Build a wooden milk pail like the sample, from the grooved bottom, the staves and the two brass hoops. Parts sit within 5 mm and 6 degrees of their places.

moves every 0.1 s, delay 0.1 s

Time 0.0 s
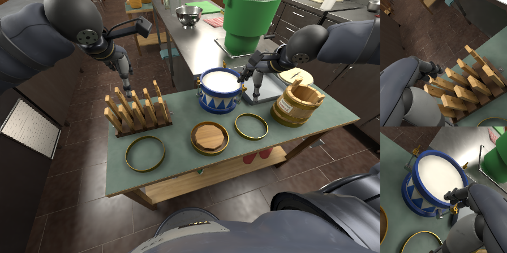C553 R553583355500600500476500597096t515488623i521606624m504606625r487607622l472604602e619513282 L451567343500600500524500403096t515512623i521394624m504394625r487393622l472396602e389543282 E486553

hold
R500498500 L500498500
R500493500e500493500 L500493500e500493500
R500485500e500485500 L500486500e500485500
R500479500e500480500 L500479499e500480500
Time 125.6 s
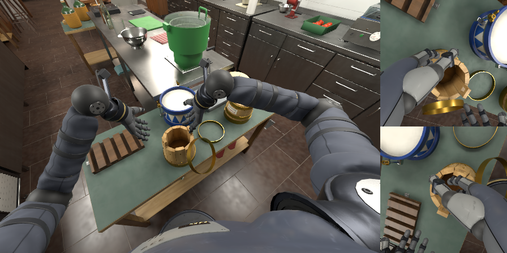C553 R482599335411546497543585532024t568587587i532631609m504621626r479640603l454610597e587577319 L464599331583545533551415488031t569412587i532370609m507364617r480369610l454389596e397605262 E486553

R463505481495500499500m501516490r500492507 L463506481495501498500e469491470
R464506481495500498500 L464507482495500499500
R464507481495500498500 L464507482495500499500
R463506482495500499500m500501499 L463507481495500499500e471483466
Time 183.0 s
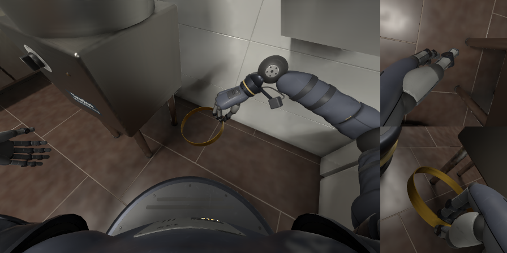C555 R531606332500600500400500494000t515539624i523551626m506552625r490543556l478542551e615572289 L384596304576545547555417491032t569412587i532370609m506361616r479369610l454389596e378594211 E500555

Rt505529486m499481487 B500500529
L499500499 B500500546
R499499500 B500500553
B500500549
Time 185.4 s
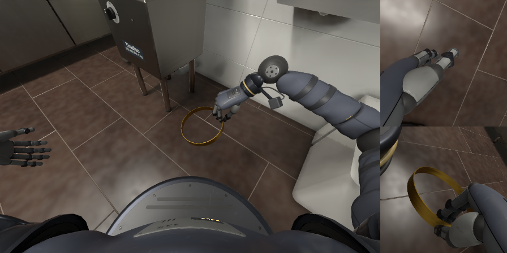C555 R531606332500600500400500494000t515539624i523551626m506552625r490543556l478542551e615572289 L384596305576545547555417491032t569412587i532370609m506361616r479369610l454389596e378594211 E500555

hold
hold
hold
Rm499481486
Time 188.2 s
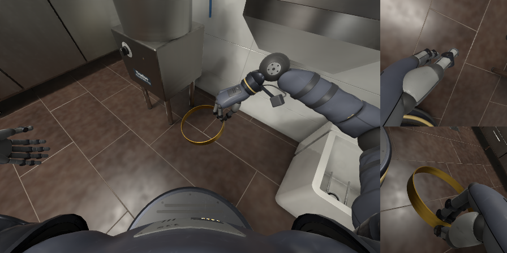C555 R531604332500600500400500494000t515539624i524550625m506551624r490543556l478542551e615570289 L385595305576545547555417491032t569412587i532370609m506361616r479369610l454389596e377592212 E500555

R500479499e500481500 L500480500e500480500
R500479500e500480500 L500480500e500480500
R500480500e500480500 L500480500e500481500
R500482500e500481500 L500482500e501481500
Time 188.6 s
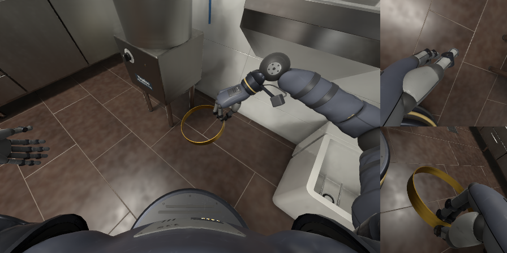C555 R531604332500600500400500494000t515539624i524550625m506551624r490543556l478542551e615570289 L385594305576545547555417491032t569412587i532370609m506361616r479369610l454389596e377592212 E500555

R500480500e500480500 L500480500e500480500
R500479500e500480500 L500479500e500480500
R500479500e500480500 L500480500e500480500
R500480500e500481500 L500481500e501481500
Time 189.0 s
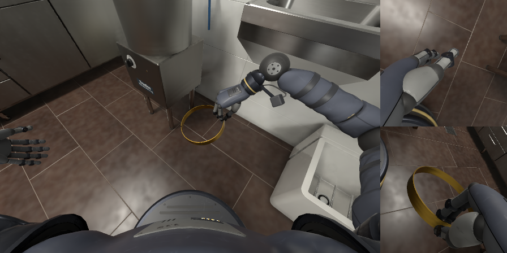C555 R531604332500600500400500494000t515539624i524550625m506551624r490543556l478542551e615570289 L385594305576545547555417491032t569412587i532370609m506361616r479369610l454389596e377592212 E500555

R500479500e500480500 L500480500e500480500
R500479500e500480500 L500480500e500480500
R500480499e500480500 L500481500e500480499
R500480499e500481500 L500480500e500480500
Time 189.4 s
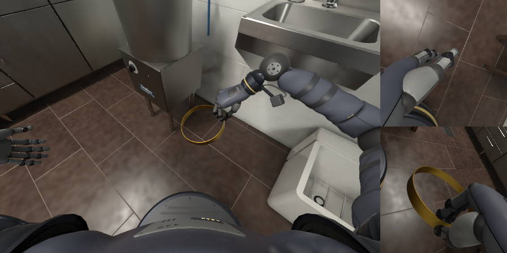C555 R531604332500600500400500494000t515539624i524550625m506551624r490543556l478542551e615570289 L385595305576545547555417491032t569412587i532370609m506361616r479369610l454389596e377592212 E500555

R500479500e500480500 L500479499e500480500
R500479500e500480500 L500479499e500480500
R500480500e500480500 L500481500e500481500
R500481500e500481500 L500481500e500481500
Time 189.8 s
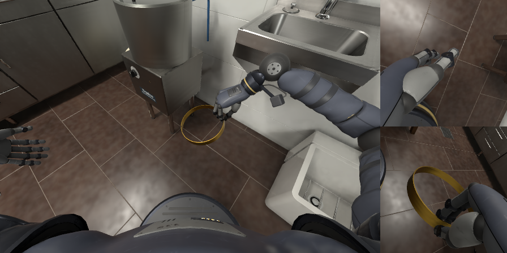C555 R531604332500600500400500494000t515539624i524550625m506551624r490543556l478542551e615570289 L385594305576545547555417491032t569412587i532370609m506361616r479369610l454389596e377592212 E500555

R500481500e500481500 L500482500e501481500
R500479500e500480500 L500480500e501480500
R500477500e500479500 L500478500e500479500
R500479500e500480500 L500479500e500479500
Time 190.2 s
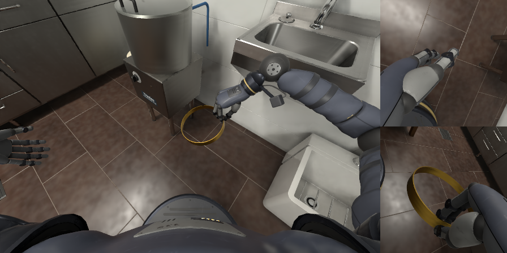C555 R531604332500600500400500494000t515539624i524550625m506551624r490543556l478542551e615570289 L384595305576545547555417491032t569412587i532370609m506361616r479369610l454389596e378592212 E500555

R500480500e500480500 L500480500e500480500
R500481500e500480499 L500481500e501480499
R500483500e500480499 L500483500e502480498
R500486499e500484499 L500487499e502484498
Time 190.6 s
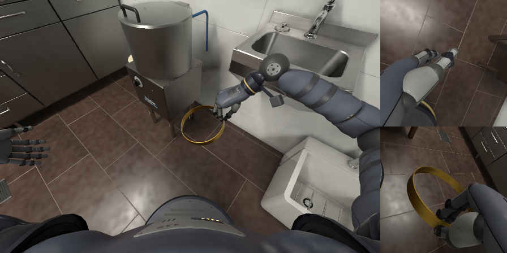C555 R531605332500600500400500494000t515539624i524550625m506551624r490543556l478542551e615571289 L384595305576545547555417491032t569412587i532370609m506361616r479369610l454389596e378592211 E500555

R500490499e500489499 L500491499e501489499
R500493500e500494500 L500494500e500494500
hold
L500498500
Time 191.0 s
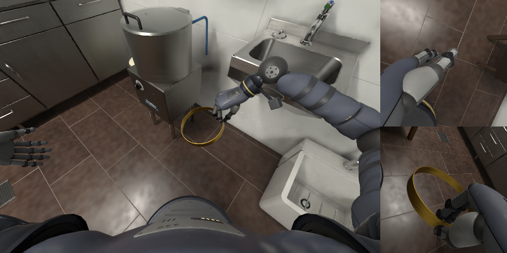C555 R531606332500600500400500494000t515539624i524550625m506551624r490543556l478542551e615572288 L384597305576545547555417491032t569412587i532370609m506361616r479369610l454389596e378594211 E500555

R500498500
hold
hold
hold
